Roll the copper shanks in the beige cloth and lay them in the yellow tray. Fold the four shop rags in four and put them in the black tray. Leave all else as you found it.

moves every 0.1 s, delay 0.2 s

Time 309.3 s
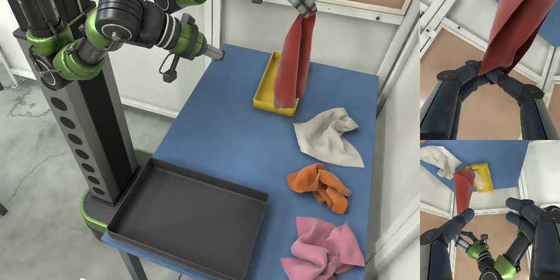C549 R496609409533571562410503544045t500468646i512531647m488531647e408624422 L563606453573562471508535593000t500504642i512494645m488494645e472618501

hold
hold
hold
hold
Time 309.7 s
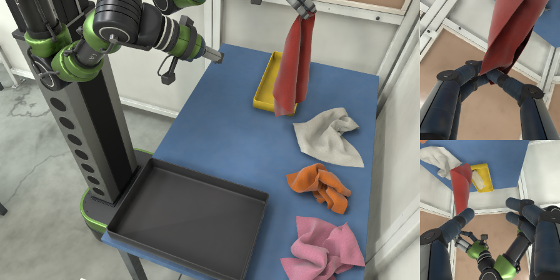C549 R496609408533571562410503544045t500468646i512531647m488531647e408624422 L563606452573562471508535593000t500504642i512494645m488494645e472618500

hold
hold
hold
hold
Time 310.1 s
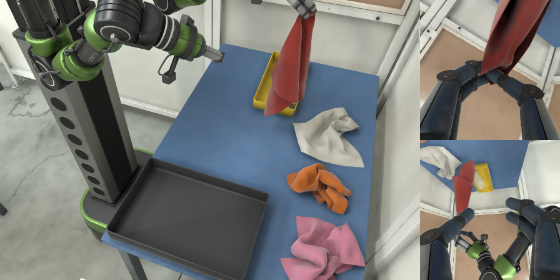C549 R496609408533571562410503544045t500468646i512531647m488531647e408624422 L563606452573562471508535593000t500504642i512494645m488494645e472618500

hold
hold
hold
hold
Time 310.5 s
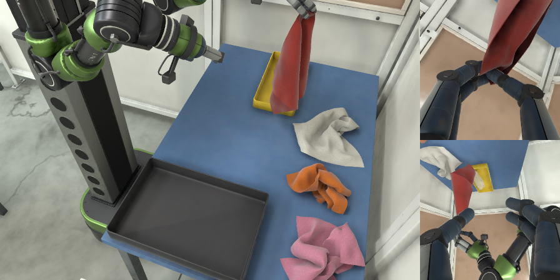C549 R496609408533571562410503544045t500468646i512531647m488531647e408624422 L563606452573562471508535593000t500504642i512494645m488494645e472618501

hold
hold
hold
hold
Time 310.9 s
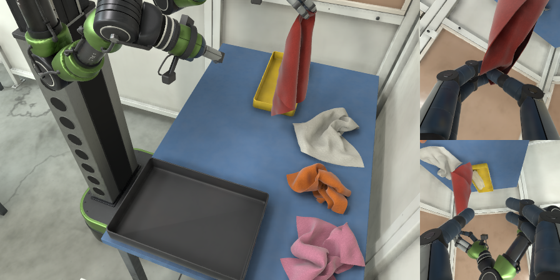C549 R496609408533571562410503544045t500468646i512531647m488531647e408624422 L563606452573562471508535593000t500504642i512494645m488494645e472618501

hold
hold
hold
hold
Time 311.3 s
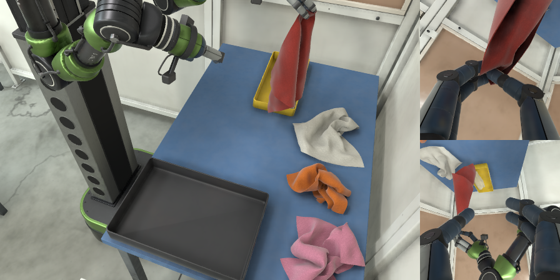C549 R496609408533571562410503544045t500468646i512531647m488531647e408624422 L563606452573562471508535593000t500504642i512494645m488494645e472618500

hold
hold
hold
hold
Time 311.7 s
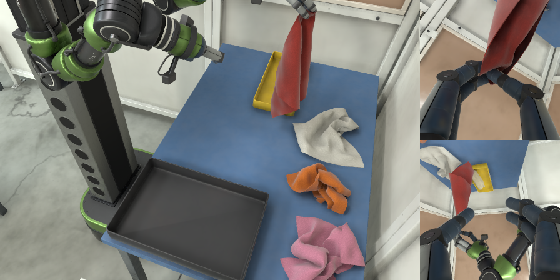C549 R496609408533571562410503544045t500468646i512531647m488531647e408624422 L563606452573562471508535593000t500504642i512494645m488494645e472618500

hold
hold
hold
hold
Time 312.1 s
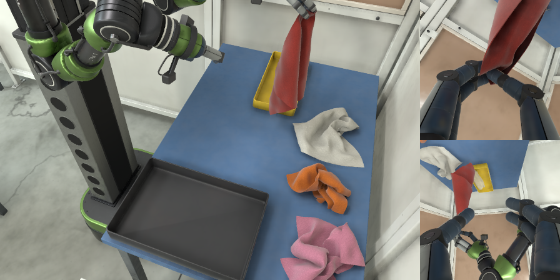C549 R496609408533571562410503544045t500468646i512531647m488531647e408624422 L563606452573562471508535593000t500504642i512494645m488494645e472618500

hold
hold
hold
hold
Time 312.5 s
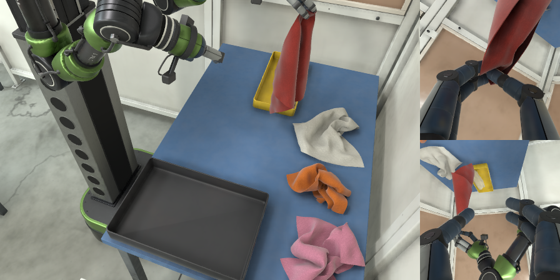C549 R496609408533571562410503544045t500468646i512531647m488531647e408624422 L563606452573562471508535593000t500504642i512494645m488494645e472618500

hold
hold
hold
hold
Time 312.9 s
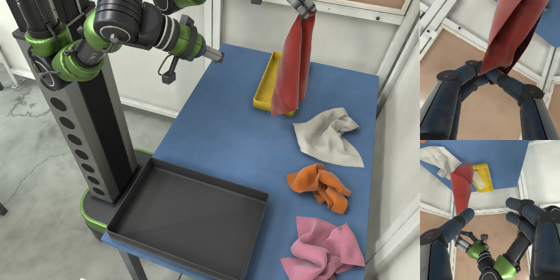C549 R496609408533571562410503544045t500468646i512531647m488531647e408624422 L563606452573562471508535593000t500504642i512494645m488494645e472618500

hold
hold
hold
hold
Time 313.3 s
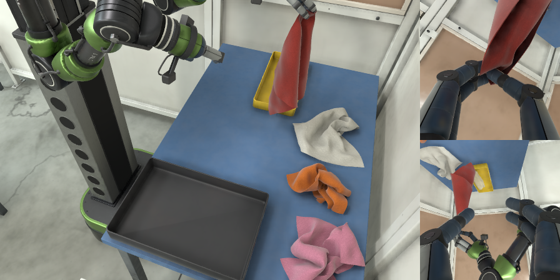C549 R496609408533571562410503544045t500468646i512531647m488531647e408624422 L563606452573562471508535593000t500504642i512494645m488494645e472618500

hold
hold
hold
hold
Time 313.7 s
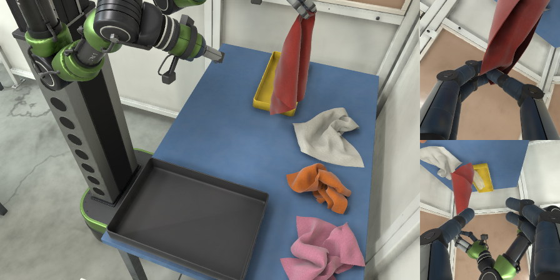C549 R496609408533571562410503544045t500468646i512531647m488531647e408624422 L563606452573562471508535593000t500504642i512494645m488494645e472618500

hold
hold
hold
hold
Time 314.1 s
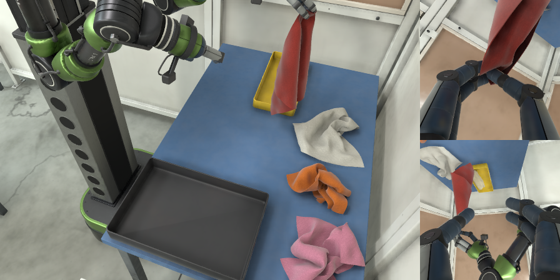C549 R496609408533571562410503544045t500468646i512531647m488531647e408624422 L563606452573562471508535593000t500504642i512494645m488494645e472618500

hold
hold
hold
hold
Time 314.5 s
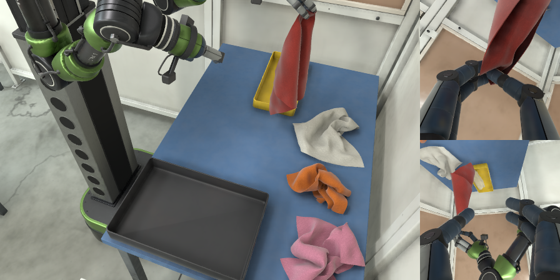C549 R496609408533571562410503544045t500468646i512531647m488531647e408624422 L563606452573562471508535593000t500504642i512494645m488494645e472618500

hold
hold
hold
hold
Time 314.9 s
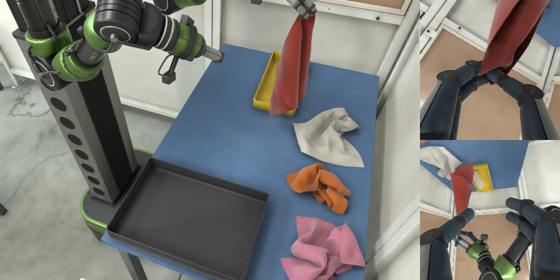C549 R496609408533571562410503544045t500468646i512531647m488531647e408624422 L563606452573562471508535593000t500504642i512494645m488494645e472618500

hold
hold
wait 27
R500502502501501499500 L499499501498499500500
R501505503501502499500 L499500501496498500500
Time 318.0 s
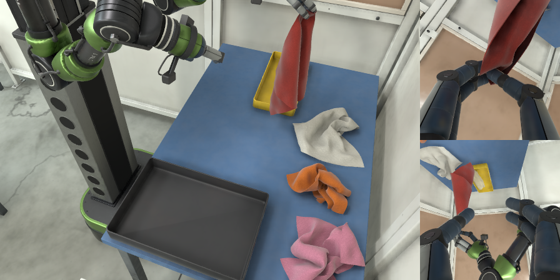C549 R496609408533571562410503544045t500468646i512531647m488531647e408624422 L563606452573562471508535593000t500504642i512494645m488494645e472618500

R503509506502503498500 L500500501493496500500
R505511507503504498500 L500500502490495501500
R506514509504505497500 L500500502488494501500
R506515509504506497500 L500501502488494501500
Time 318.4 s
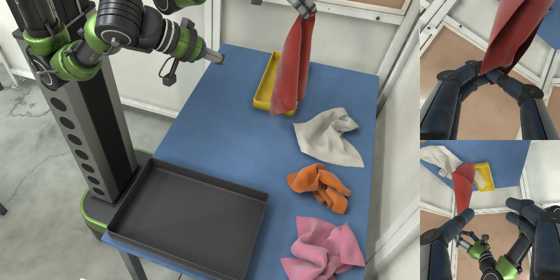C549 R497611409535569563411503546045t500468646i512531647m488531647e406624423 L563606452574560470505540592000t500504642i512494645m488494645e472618501

R506515509504506497500 L500501501488494501500
R506515509504506497500 L501501501488494501500
R506515508504506497500 L501501501487494501500
R506515508504506497500 L501501501487494500500
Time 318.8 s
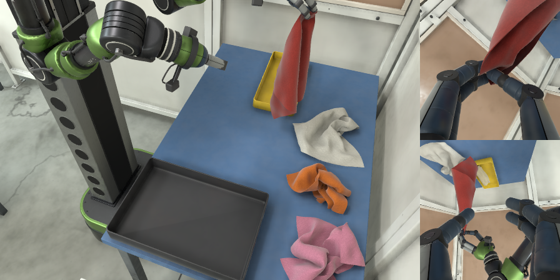C549 R500616412541565564414504551045t500468646i512531647m488531647e400623427 L563606452575557467498552586000t500504642i512494645m488494645e472618502

R506515508504506497500 L500501501488494500500
R506515509504506496500 L500500502488493501500
R506515509504506496500 L500500502488493501500
R506515509504506497500 L500501502487494501500
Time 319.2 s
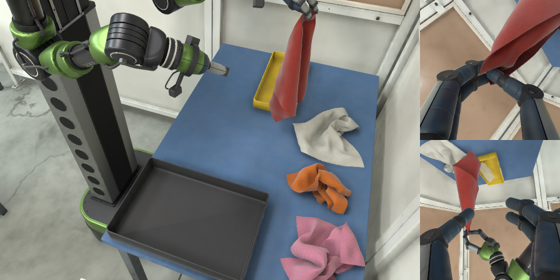C549 R502621414547561564418504557045t500468646i512531647m488531647e395623430 L564607452577553465493563577000t500504642i512494645m488494645e471619504

R506515509504506497500 L500501501488494501500
R506515508504506497500 L500501501488494501500
R506515509505506497500 L501500500488494500500
R506515508505505497500 L501501501487494500500
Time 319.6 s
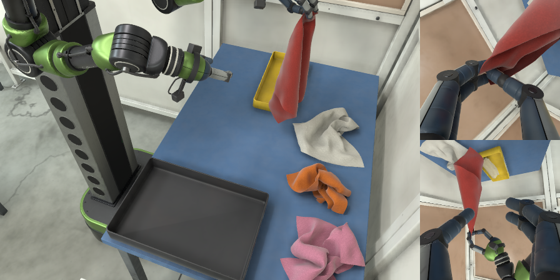C549 R505626417553556563422504563045t500468646i512531647m488531647e389622432 L564607452579549463486573567000t500504642i512494645m488494645e470619505

R506515509504505497500 L501501501487494500500
R506515508504506497500 L500501501487494501500
R507515509504506496500 L500501501488494501500
R506515509504506497500 L500501501488494501500
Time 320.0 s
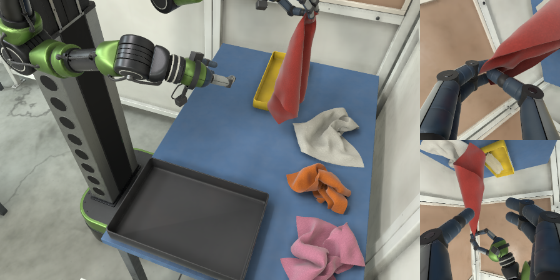C549 R507631419559551563426503567045t500468646i512531647m488531647e385621433 L565607452582544463482581555000t500504642i512495645m488494645e469620507

R506515509504506497500 L500500501488494501500
R506515508504506497500 L500500501488494501500
R506515508504506497500 L500501501488493501500
R506516508504506497500 L501501501487493501500
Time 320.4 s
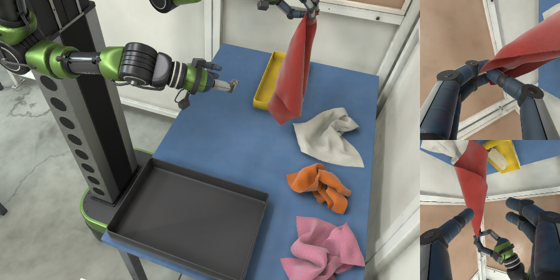C549 R510635422565546561431502572045t500468646i512531647m488531647e382620432 L565608452584540463477588542000t500504642i512495645m488494645e468620509

R506515509504506497500 L501501501487494500500
R506515509504505497500 L500501501488494500500
R505512508504504497500 L500500500490495500500
R503509506503503497500 L499500500492496500500
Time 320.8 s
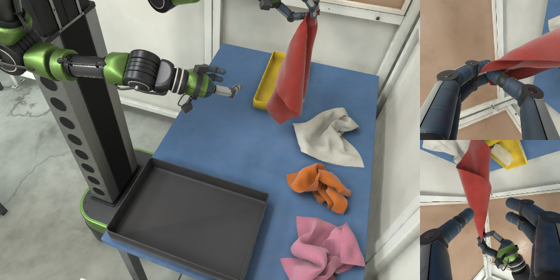C549 R512641425570541558436501577045t500468646i512531647m488531647e379619431 L566608452586535464474593527000t500504642i512495645m488494645e466621511

R502506504
L499500501497499500500
hold
hold
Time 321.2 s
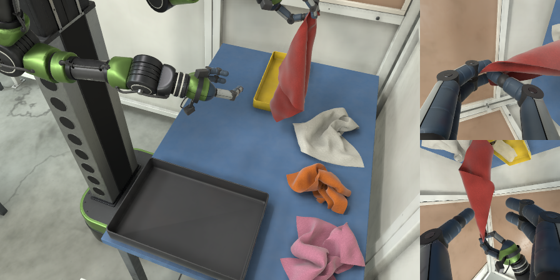C549 R514644426573537557438500579045t500468646i512531647m488531647e378619429 L566608452588532465473594519000t500504642i512495645m488494645e465622512

hold
hold
hold
hold
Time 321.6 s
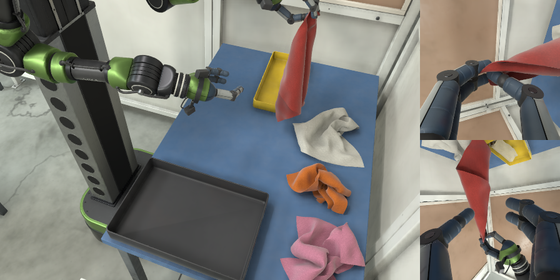C549 R514644426573537557438500579045t500468646i512531647m488531647e378619429 L566608452588532464472594518000t500504642i512495645m488494645e465622512

hold
hold
hold
hold
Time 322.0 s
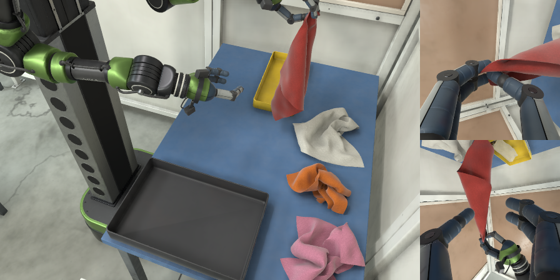C549 R514644426573537557438500579045t500468646i512531647m488531647e378619429 L566608452588532464472594518000t500504642i512495645m488494645e465622512

hold
hold
hold
hold
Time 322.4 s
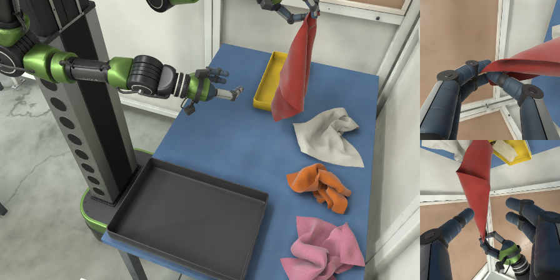C549 R514644426573537557438500579045t500468646i512531647m488531647e378619429 L566608452588532464472594518000t500504642i512495645m488494645e465622512

hold
hold
hold
hold
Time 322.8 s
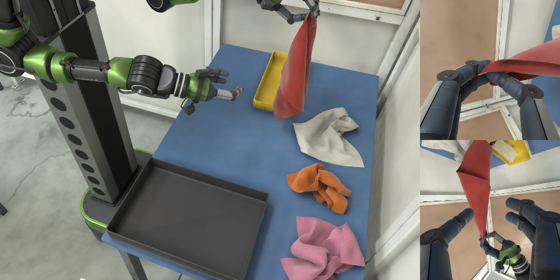C549 R514644426573537557438500579045t500468646i512531647m488531647e378619429 L566608452588532464472594518000t500504642i512495645m488494645e465622512

hold
hold
hold
hold
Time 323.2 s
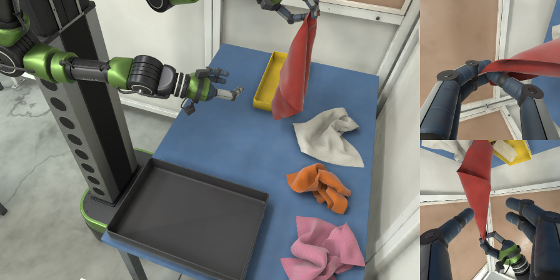C549 R514644426573537557438500579045t500468646i512531647m488531647e378619429 L566608452588532464472594518000t500504642i512495645m488494645e465622512

hold
hold
hold
hold
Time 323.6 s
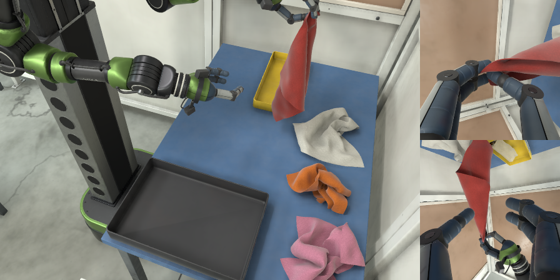C549 R514644426573537557438500579045t500468646i512531647m488531647e378619429 L566608452588532464472594518000t500504642i512495645m488494645e465622512

hold
hold
hold
hold
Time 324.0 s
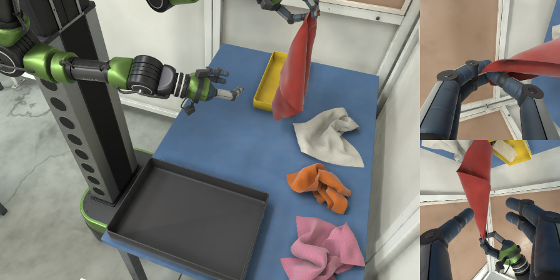C549 R514644426573537557438500579045t500468646i512531647m488531647e378619429 L566608452588532464472594518000t500504642i512495645m488494645e465622512

hold
hold
hold
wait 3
R500500503499502502500t500497500i500503500m500503500
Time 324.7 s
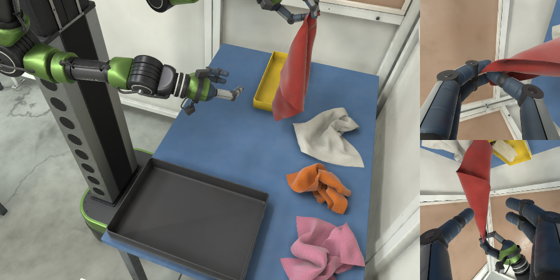C549 R514644426573537557438500579045t500468646i512531647m488531647e378619429 L566608452588532464472594518000t500504642i512495645m488494645e465622512

R502501506499504503500
R504501510498507505500
R506501513497509506500t500499500i500501500
R507500514496511506500
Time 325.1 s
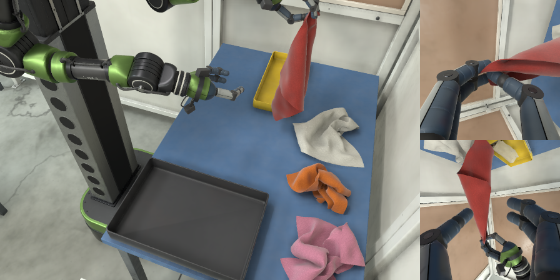C549 R514644427574539555440499580049t500466646i512533647m488533647e378619428 L566608452588532464472594518000t500504642i512495645m488494645e465622512

R508500514495511506500
R508500514495512506500
R509501515496512507500
R509501515496512507500
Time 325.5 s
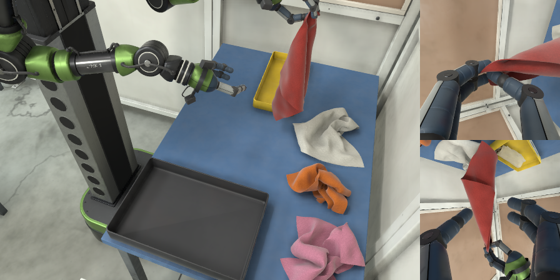C549 R517645432576547545450499586050t500466646i512533647m488533646e379619423 L566608452588532464472594518000t500504642i512495645m488494645e465622512

R509501516496512507500
R509502516496511506500
R509502516497511505500
R509503517498512501500
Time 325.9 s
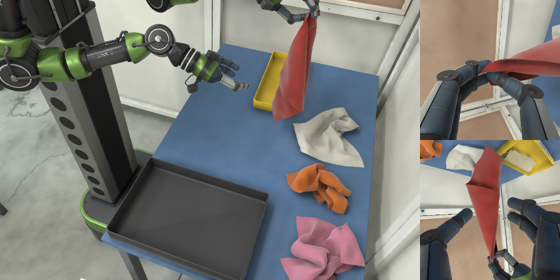C549 R520646436577555532462499592050t500466646i512533647m488533646e385621418 L566608452588532464472594518000t500504642i512495645m488494645e465622512

R509504517499512498500
R509505517499513496500
R510504517500513495500
R510505518500513494500
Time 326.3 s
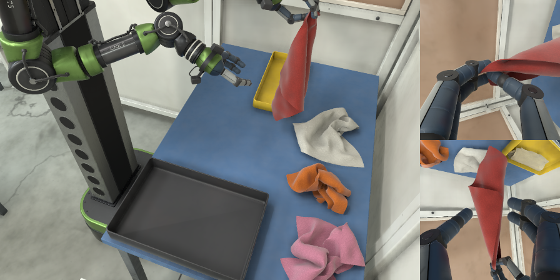C549 R524647441580557521475501597050t500466646i512533647m488533646e393622417 L566608452588532464472594518000t500504642i512495645m488494645e465622512

R510505518500512494500
R510506518500512494500
R510506518500512494500
R510505518500512494500
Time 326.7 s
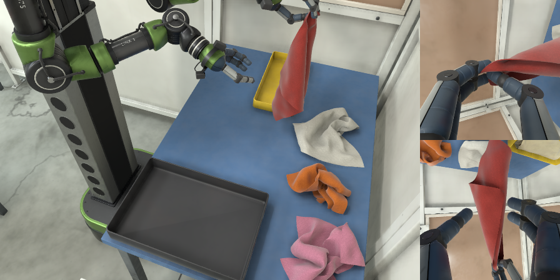C549 R527649446585551508489502599050t500466646i512533647m488533646e400623418 L566608452588532464472594518000t500504642i512495645m488494645e465622512

R510505518500513494500
R511505518500513495500
R511506518500513495500
R511506518500512495500
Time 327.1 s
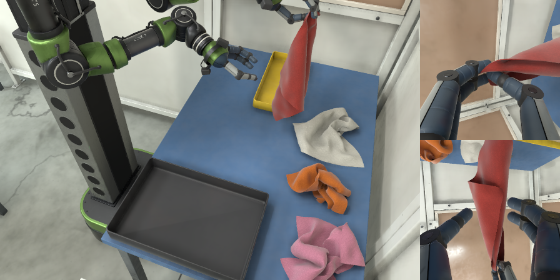C549 R531651452589545496504502600050t500466646i512533647m488533646e409624423 L566608452588532464472594518000t500504642i512495645m488494645e465622512

R511506518500512494500
R511506518500512494500
R510505518500512494500
R508504515500511495500
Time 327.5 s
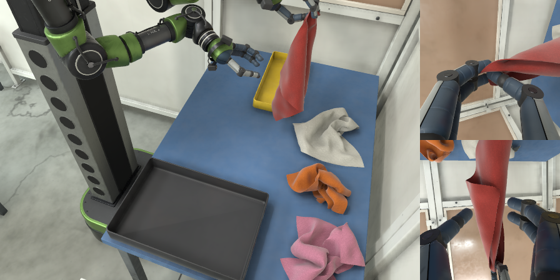C549 R535653457590540483518502598050t500466646i512533647m488533646e419623430 L566608453588532464472594518000t500504642i512495645m488494645e465622512

R506503512501508497500
R503502507501505498500
hold
R499500500500501500500
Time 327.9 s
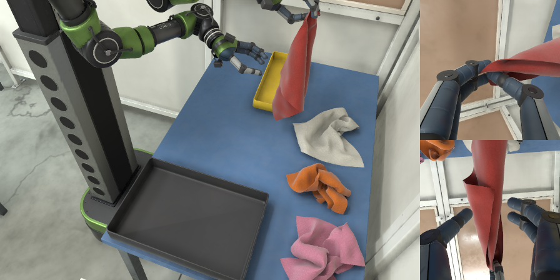C549 R538655462590535473529500596050t500466646i512533647m488533646e427620439 L566608453588532464472594518000t500504642i512495645m488494645e465622512

R499499500
hold
hold
R497502498 L498503500500500501500
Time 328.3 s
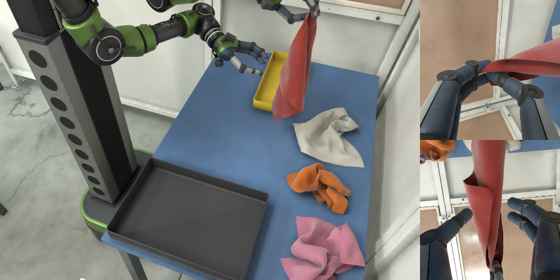C549 R539655462589534472530500595050t500466646i512533647m488533646e429619440 L566608453588532464472594518000t500504642i512495645m488494645e465622512

R495504497500499500500 L498508499
R492509494500499501500 L497514498501500502500
R490511492500498501500 L496519497501500503500
R489514491501498502500 L495522497502500504500
R489515490501498502500 L494524497502500504500
